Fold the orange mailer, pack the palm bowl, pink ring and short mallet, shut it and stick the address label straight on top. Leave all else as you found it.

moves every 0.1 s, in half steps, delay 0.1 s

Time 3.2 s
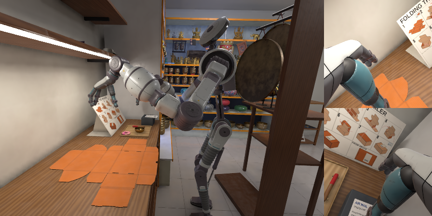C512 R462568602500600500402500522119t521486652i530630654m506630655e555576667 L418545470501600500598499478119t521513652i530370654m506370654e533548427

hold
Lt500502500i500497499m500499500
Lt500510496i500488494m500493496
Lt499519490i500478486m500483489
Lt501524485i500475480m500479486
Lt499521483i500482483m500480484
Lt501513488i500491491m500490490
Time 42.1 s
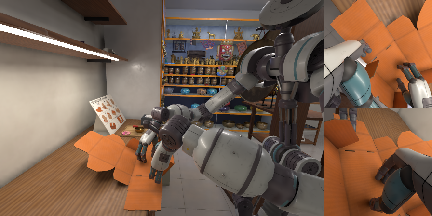C512 R484611443500600500434499425049t521523653i530592654m506593654e582573541 L495586404497531595520407531119t522544630i529341630m506340631e605564312

Rt501503500i500499500 L397508464500498500500
L394514476499502498500
Rt501502500 L389518489496504498500
L388524499496506498500
L401524517
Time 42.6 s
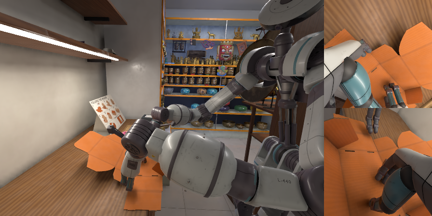C512 R484611443500600500434500424049t521523653i530592654m506592654e582573541 L468589398500531595520407530119t522544630i529341630m506340631e585561324

Ri500500501 L424520531497504500500
L468514545
L509504550
Rt501502500 L542486544498496501500
L551466532501492502500
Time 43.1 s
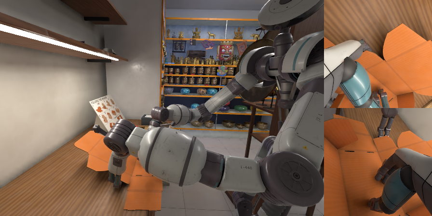C512 R484611443500600499435499424049t521523653i530591654m506592654e582573541 L463591408501532595521407531119t522544630i530340630m506339631e578562332

Ri500501500 L547464540502488503500i500500501
L541478559505486504500e530522490
Rt501501500 L530496575505486504500m499502502
L518512579507484503500m499503502
L507520574507488503500m499503502
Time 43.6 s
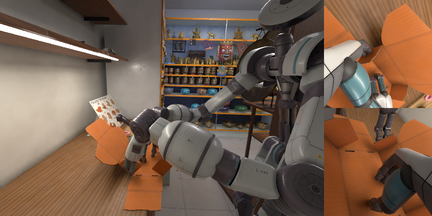C512 R484611443500600499435499424049t521523653i530592654m506592654e582574541 L472585422488530595520408532119t522544630i530337628m506339631e586567330

Rt501502500 L500528564506494501500i500504503m500501501
L491526541i500504502m500499500
L487520517
Rt501502500 L491494474502502499500
L497472435499508498500
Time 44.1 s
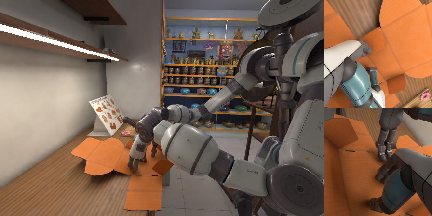C512 R484611443500600499435499424049t521523653i530592654m506593654e582574541 L471589430486528595520407531119t522544630i530342631m505340632e585571335

L495478408496514495500i500499500
L489504407497520492500
L490516438498516494500i500499500
L491510474i500499499
hold
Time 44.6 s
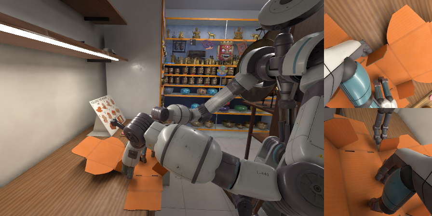C512 R484611443500600499435499424049t521522653i530592654m506592654e582574541 L471587412497530595520407530119t522545630i530341631m505340632e584565328

hold
Ri500500501
Rt501503500
hold
Rt501503500
Rt501502500
Ri500501500 L493504500
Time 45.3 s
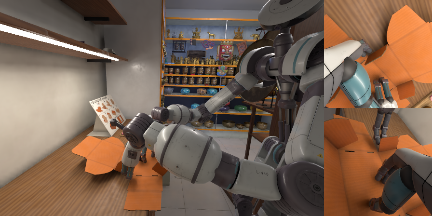C512 R484611443499600499435499424049t521523653i530591655m506593654e582574541 L471587412497531595520407530119t522545630i530340630m505340632e584565328

Rt501501500
hold
hold
Rt501502500 L473510487514496502500
L446516473530492503500
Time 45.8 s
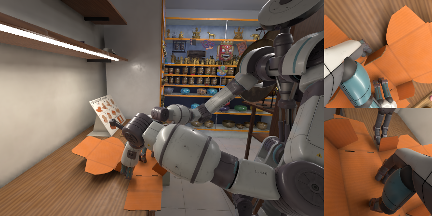C512 R484611443500600499435499424049t521523653i530592654m506593654e582574541 L470587412497530595521407530119t522545630i530340630m505340632e584565329

L433522465538490505500
Rt501502500 L434518467539490506500
Ri500499500 L448516479537492507500
L463514493537496507500
L484512512537500507500
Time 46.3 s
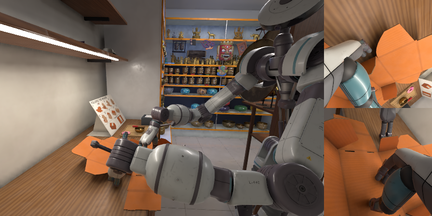C512 R484611443500600499435499424049t521523653i530592654m506593654e582574541 L455589406490498599525403500119t522545630i530340630m505341633e582570339

Rt501503500 L503514525535504511500m500498498
L526510523524510527500
L544504513512514543500m499496497
L558502505502516553500m498495497
L563502501497516557500m498496498
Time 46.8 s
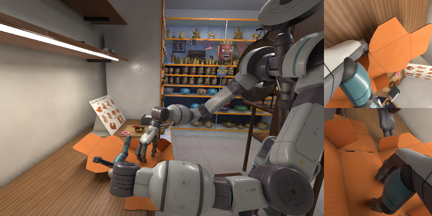C512 R484611443500600499435499424049t521523653i530592654m506593654e582574541 L461589410503478598546413479119t522545630i530340630m506340631e590579345

L563508499492514557500m500499500
L559516499490514557500m500501501e553524491
L554522500488512558500
L547524500487512557500i500501501
L544530503486510555500
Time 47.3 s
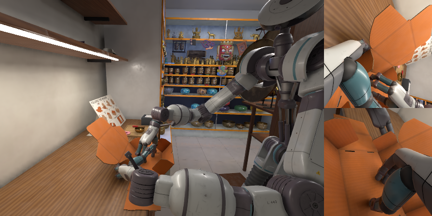C512 R484611443500600499435499424049t521523653i530592654m506592654e582574541 L478593410522495597581446479119t522545630i530339630m505339631e603586343

L540530501484508556500
L537536500484508556500
L531538502482506557500i500502502
L521542502482504557500
L514546502483502555500i500503502
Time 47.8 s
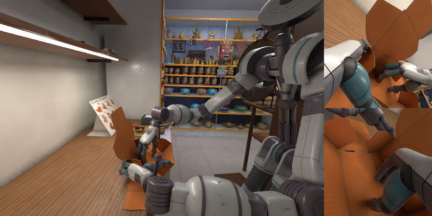C512 R484611443500600499435499424049t521523653i530592654m506592654e582574541 L488602410523524594597490479119t522545630i530339630m505339631e614592346

L504546505485498551500
L496544508486496545500
L495528514492488526500
L499512518500482507500
L501504522505480496500
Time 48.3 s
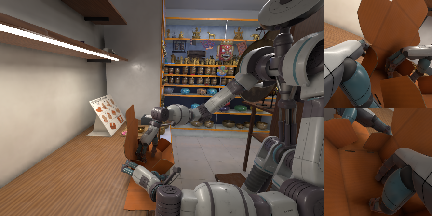C512 R484611443500600499435499424049t521522653i530591654m506592654e582574541 L488611411506540591596523484119t522545630i530340630m505339631e622597354

L501502522505482496500
L499502516503488498500
Li500503502
hold
hold
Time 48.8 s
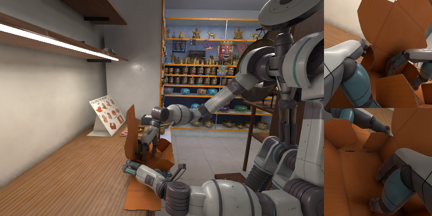C512 R484611443500600499435499424049t520522653i530591654m506592654e582574541 L488611414497538592597522495119t521545629i530341630m505339631e627599357

L497500507500498497500t501495503i500500501m500504504
Rt501503500 L496498505501496494500t501492507i501500500m500508507
L496496505501496492500t501489510m500510509
L495496504501496492500t502488511m500511510
L495494504503496493500m500511509
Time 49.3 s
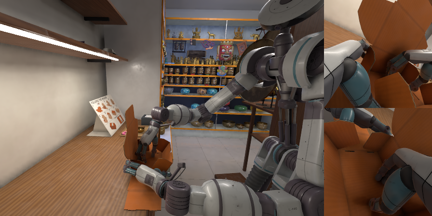C512 R484611443500600500435500424049t520522653i530591654m506592654e582574541 L488610413497538593598519495119t517540634i530340630m505348639e627598356

L495494504501494494500t505495504m500511508
Ri500501500 L495492504500494493500t505500499i500501501m501500500
L495492504501494492500t505497501i500503502m501500498
L497494502501494492500t504495502
Ri500500501 L496494501501494492500t504493505i500503502m500502500
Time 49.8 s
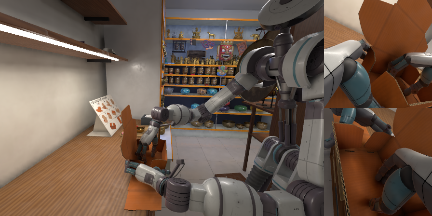C512 R484611443500600500435500424049t520522653i530591654m506592654e582574541 L487609413497538593599514498119t517538636i530342631m506353644e627598354

Rt501504500 L496492501501496492500t505495504
Ri500499501 L496492501501496492500t505497503i500501501m500503501
L494492499501494492500
Rt501503500i500501500 L494494499t503498501
L497496500501496494500
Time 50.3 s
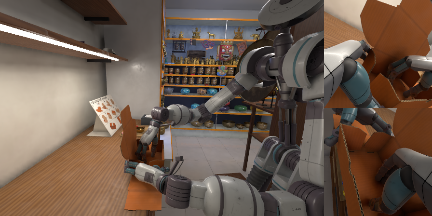C512 R484611443500600499435499424049t520522653i530591654m506593654e582574541 L487607412496537593600508501119t518534639i530344633m505354644e627597352

Rt501502500 Lt502498502i500501501
Lt502497502
Lt502497502i500502501m501503501
Lt501496502i500502501
Lm501504501
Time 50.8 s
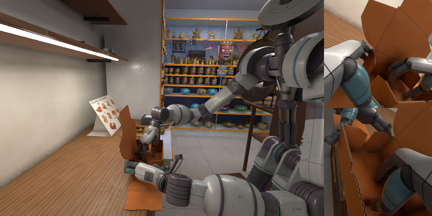C512 R484611443500600500435500424049t520522653i530591654m506592654e582574541 L487606412496537593600507501119t518533639i530345634m505354644e627597352

Lt501496502i500502501
Lt502496502i500502501m501504501
Lt502496503i500502502
L496502498t502496503m501505501
L496502495t501496503i500502501
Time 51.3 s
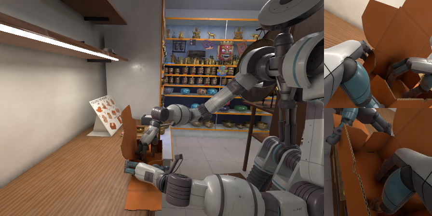C512 R484611443500600500435500424049t520522653i530591654m506592654e582574541 L487606412496537593600507501119t518530641i530347635m506355645e627597352

L498502494t500495503i500503502m501506502
Lt499495503i500504502m501506502
Rt501503500 Lt499494503i500504503m500507503
Lt499493503i500504503m500507503
Lt500492503i500504503m500508503
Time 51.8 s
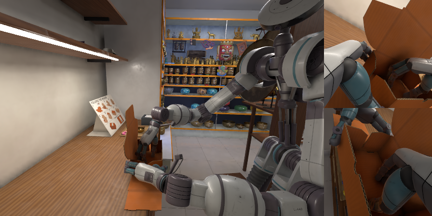C512 R484611443500600500435500424049t520523653i530591654m506593654e582574541 L487606412496537593600507502119t518526645i530352639m507359647e627597352

Lt500491503i500505503m500508503
Lt499490503i500505503m500509503
L496504498500500500500t499489503i500505503m500510503
Lt499488503i500506503m500512503
Rt501502500 Lt499487504i500506503m500512503
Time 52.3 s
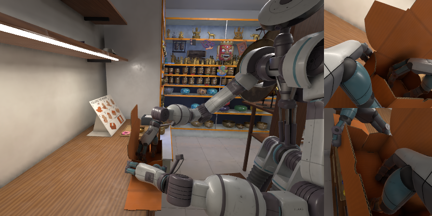C512 R484611443500600500435499424049t520523653i529592654m506592654e582574541 L487606411494537593600508503119t519521646i530359643m507362649e628598352

Lt498487504i500506503m499512503
Lt498486504m499512503
Rt501501500 Li500506503m499512503
R506500501 Lt498485504i501507503m499513503
R516470498502498499500
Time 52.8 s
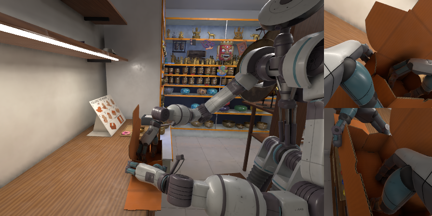C512 R485611443500600500435500424048t521524653i529593654m506592654e582574541 L487606411494537593600508503119t519521647i530361645m507363650e629598352

R523432498t501499500i501500500 L498502501
R523400501500498500500m500501500
R526396508 Lt497486503i500507503m499513503
R523402518
R523422542 Lt497488503
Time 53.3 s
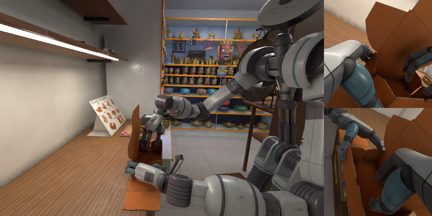C512 R491588444499600500436499423050t521523653i530593654m506593654e579568546 L487606411495537593600508502119t518520647i530360645m507362651e628597352

R526444570 L500504500
R530462592 Lt498489503m499513502
R532470603 Lt498489503i501507503m499512502
R533474607 Lt499490502
R532474605 Lm499511502
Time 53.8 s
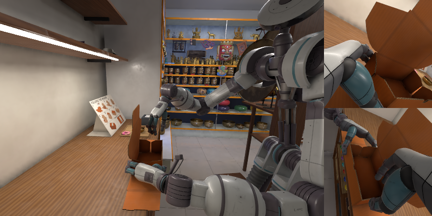C512 R498577467499600500436499423050t521523653i530593654m506593654e588562565 L486606411495537593600507502119t518521647i531361645m507363651e628597352

R522476598494496499500
R507478589488490504500 Lt499491502
R484486573477482509500
R463494559463472514500
R449500549456468517500 Li500507502
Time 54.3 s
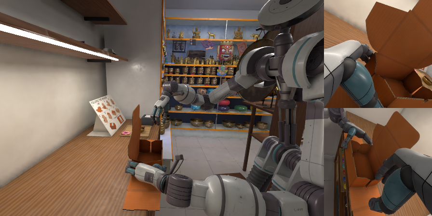C512 R498572486493598484447482417050t521523653i530593654m506593654e601558580 L487606411495537593600508502119t518520647i531360645m507362651e628597352

R441500545454468521500
R439498539454466521500
R441498535454466521500
R442492522455474510500
R446488507458484496500
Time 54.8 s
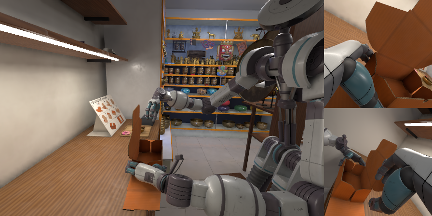C512 R483569495487581443476442422050t521523653i530593654m506593654e598566570 L487606411495537593600508502119t518520647i531361645m507362651e628597352

R449478488462494475500
R453474472468502459500
R456470460469508451500
R460470455470510448500
R463470453470510448500
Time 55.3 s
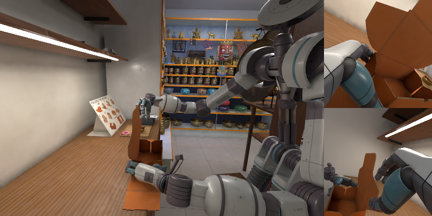C512 R472561487510560420454432443050t521523653i530593654m506593654e585567556 L487606411495537593600508502119t519520647i531361645m507362651e628597352

R464470450470508448500
R471476437475508459500
R481484420484506475500
R491492403492504489500e491516460
R497498394e491514460
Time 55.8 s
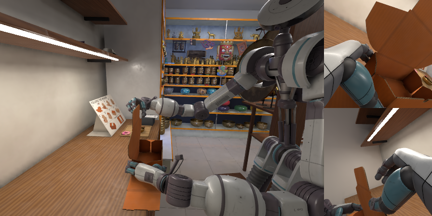C512 R466555469522539410432441458050t521523653i530593654m506593654e580569546 L487606411495537593600508502119t519520647i531361645m507362651e628597352

R502502414499502513500
R505504452499500533500
R508504484500500547500
R512502496500500554500 Lt499491502i500508503m498511502
R514504499500500554500
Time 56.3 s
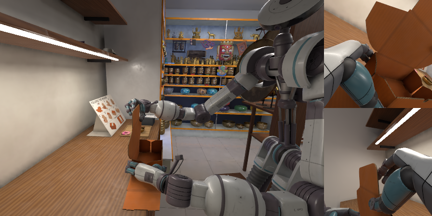C512 R467555457509543410452423458050t522523653i530593654m506593654e580574537 L487606411495537593600508502119t519520647i531361645m508362651e628597352

R513506498498498556500
R506516498500498554500t499500501
R496528501500498554500i500500501e494506472
R482548499499498550500t495499500e485500469
R469564498501498542500t492497500i500495500
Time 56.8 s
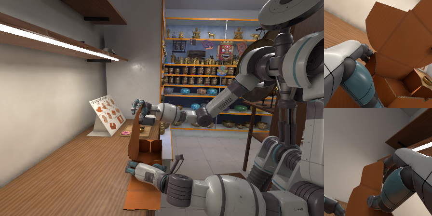C512 R467559457488542410492409459048t529528653i529600655m506593654e581577530 L487606411495537593600508503119t521520647i530360645m507362651e628597352

R465568496501498532500t489494500i501492499
R468558496504498522500t487491500i501486499
R487522507504498502500t485488500i502485499
R510478525504498482500t485485501i502486499
R519454560504498478500t489486500i501489499m500498500 Lt494491502
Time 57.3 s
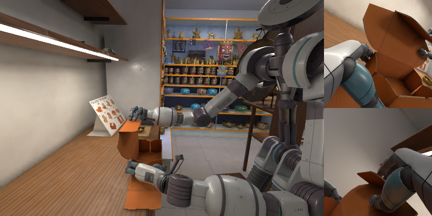C512 R463566459485541410500409459049t519524653i530593655m506594654e578576527 L487606411495537593600507503119t522520647i532360645m507362651e628598352

R513458592501500484500t493491500m500499500
R507476611500500490500t498496500e507478564
R502482612500498493500t500499500i500498499e505474561
R501484586501498494500t502502500i500505500e500476544
R500494544t503504500i500507501e501488522
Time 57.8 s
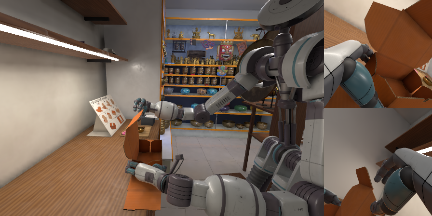C512 R466558484488543410492410458053t515517653i530586654m506593654e580572541 L486606411494537593600508503119t519521647i531361645m507363651e628598352

R501498512500500497500t505505500i499506501
Rt505505500
Ri500502500
Rt502502500
hold
hold
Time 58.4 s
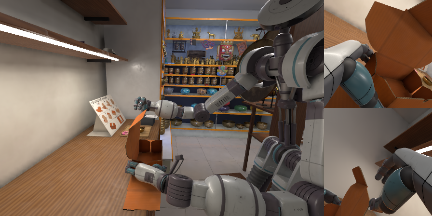C512 R466558485489543410491410458050t521523653i530593655m506593654e580572542 L487606411495537593600508503119t519521647i531361645m507363651e628597352

R500500500
R503500500
R503500500
hold
Li500507503m499510502
hold
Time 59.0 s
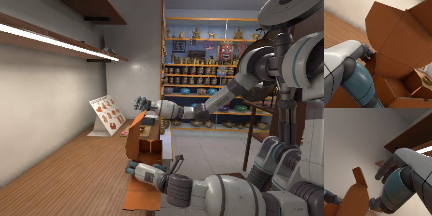C512 R467557485489543410491410458050t521523653i530593655m506593654e581572542 L487606411495537593600508502119t519521647i531361645m507362651e628597352

R504504499507498500500
R519514499528498497500
R533520498549498496500
R543526498560498494500
R543528498562498494500
R542530497561496493500e508454569 Lt499492502m499509501
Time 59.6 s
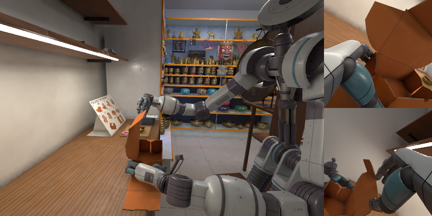C512 R474563485492571430489430430050t521523653i530593655m506593654e585566556 L487606411495537593600508502119t518521647i531360646m507362651e628597352

R540528493560496494500e499448560
R540530493561496495500
R541532492561498495500
R541532492560498494500
R536538491557496493500
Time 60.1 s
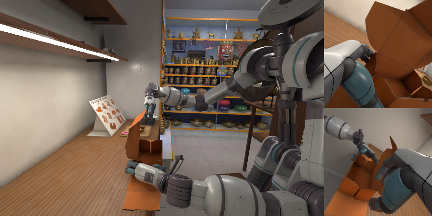C512 R484572485497597478489477403050t521523653i530593655m506593654e582554568 L487606411495537593600508502119t519521647i531360645m507362651e628597352

R523552488549494496500
R513570481538492497500
R501588477526490498500
R493592473518488497500
R491576467512490499500
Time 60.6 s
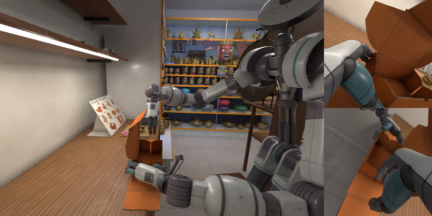C512 R489590483501599513495513401050t521523653i530593655m506593654e576554562 L487606411495537593600508502119t519521647i531360646m507362651e628597352

R492548461506494501500
R495522456m500502501
R506510468498500501500m500504501
R525492517490502500500m500504501
R544476567477504502500m500503500
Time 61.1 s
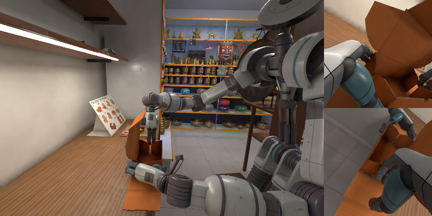C512 R488599474500599516499516401049t521523653i530593654m506593655e576556558 L486606411495537593600508502119t519521647i531361646m507362651e628597352

R566480583461512504500m500501500 Lt498490503
R580494573452520505500m500499500e640514608
R579500561452522505500e645508597
R570500553455520506500
R564512547455518506500
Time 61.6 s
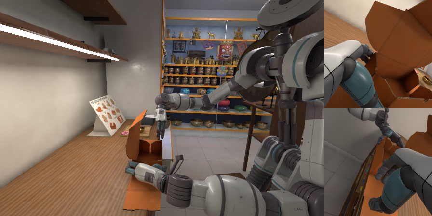C512 R505595491495598481486481403050t521523653i530593654m506593655e609559582 L487606411495537593600508502119t519521647i531361646m507363651e628597352

R557526545455518506500
R551538547456518507500
R541556547454518511500
R534576547453518514500
R526574536461516511500 Lt499491502i499507502m500509502
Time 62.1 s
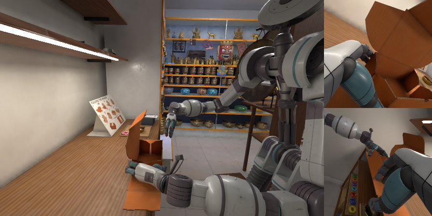C512 R518604501482583447475444421050t521523653i530593654m506593655e640570582 L487606411495537593600508502119t519521647i531361646m507363651e628597352

R512550521474512509500
R503524508
R500510503497502502500
Lt498490503
hold
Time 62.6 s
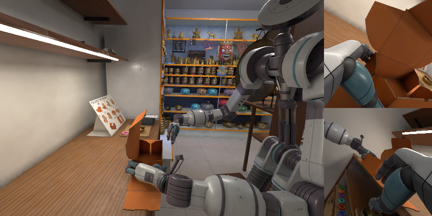C512 R520612505473572436474430433050t521523653i530593654m506593655e647577575 L487606411495537593600508502119t519521647i531361645m507363651e628597352

R500502500
R499532498496500501500
R495572496490502503500
R494600495484502505500e489550434
R490600493485502506500e478548432
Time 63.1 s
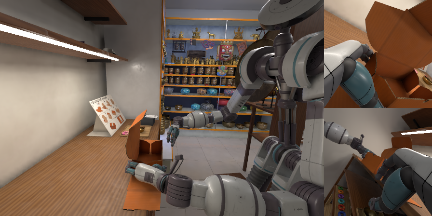C512 R520622504472568432474427437050t521523653i530593654m506593655e646584566 L487606411495537593600507502119t519521647i531361645m507363651e628597352

R473582490485502506500e459538436
R449556488486502505500
R436518487487500507500
R439490485487500507500
R459456488489500505500
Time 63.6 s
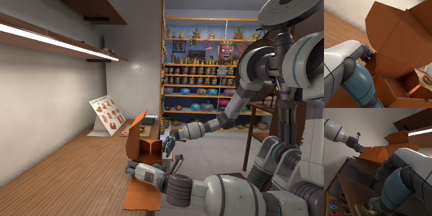C512 R509635501468555423479417449050t521523653i530593654m506593655e631591552 L486606411495537593600507502119t519522647i531361645m507363651e628597352

R480428490488500504500
R490408490e512492521
R489406488499500498500e512486533
R478406484505498496500m499501500e496480535
R471412474508494497500e477478529
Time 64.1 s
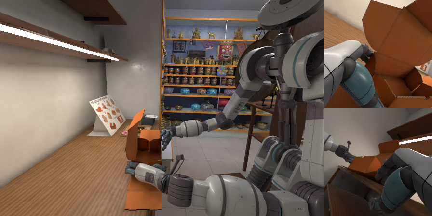C512 R504615498467550420481414453050t521523653i530593654m506592655e631589556 L486606411493537593600508504119t520521647i530360645m507362651e629598352

R466416463508494497500e466478525
R469422454508496497500e466480517
R470432442505496496500e463486507
R472436434502494499500 Lt496488503i500509504m499510502
R475452424502492499500
